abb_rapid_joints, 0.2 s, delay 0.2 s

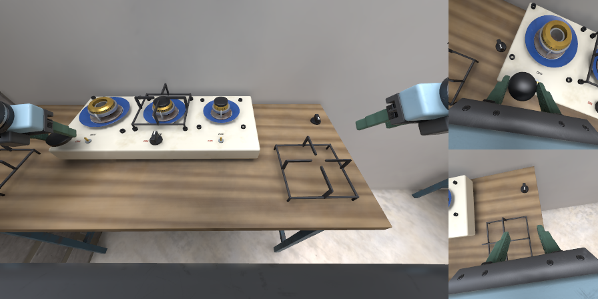R joints 123 76 -72 132 -98 87 51, 461 -324 177, 49 3 -87, 8 -100 1, 56. L joints 117 84 -80 124 -109 77 51, 489 426 112, 49 9 -87, 17 -99 0, 56. Torso joints 374. Base. Head 0 52. Camera 201 0 419, 62 0 -79, 0 -100 0
T_ROB_R: MoveAbsJ [123.2,75.5,-72.4,131.8,-98.3,87.2,51.3], vmax, fine, tool0;
T_ROB_R: g_MoveTo 56.3;
T_ROB_L: MoveAbsJ [116.8,84.1,-79.9,123.7,-108.8,77.2,50.8], vmax, fine, tool0;
T_ROB_L: g_MoveTo 56.1;
Set_torso [374.0];
Set_base [0.0,0.0,0.0];
Set_head [0.1,52.0];

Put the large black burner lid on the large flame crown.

T_ROB_R: MoveAbsJ [123.1,75.6,-72.5,131.9,-98.4,87.0,51.3], vmax, fine, tool0;
T_ROB_L: MoveAbsJ [121.5,69.3,-81.7,105.6,-106.2,77.1,41.2], vmax, fine, tool0;
T_ROB_L: g_MoveTo 44.3;
Set_torso [374.8];
Set_base [0.1,0.1,0.0];
Set_head [0.3,52.0];
